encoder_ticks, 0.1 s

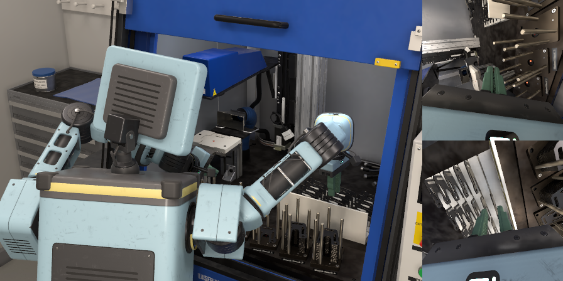R joints -27 137 18 65 -46 72 -65, 551 -527 138, -1 -4 -100, -87 49 -1, 22. L joints 137 0 -100 111 49 -70 -6, 462 -152 224, 75 -40 -54, -34 46 -82, 2. Torso joints 445. Base. Camera -1190 -467 1083, 90 17 -41, 18 -98 -2
1743,3609,2252,2786,1522,2866,1309,22,3602,2053,912,3306,2611,1246,1975,2,445,0,0,2048

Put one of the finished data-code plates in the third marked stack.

1741,3608,2253,2787,1520,2863,1304,22,3601,2053,912,3306,2609,1247,1975,0,445,0,0,2048
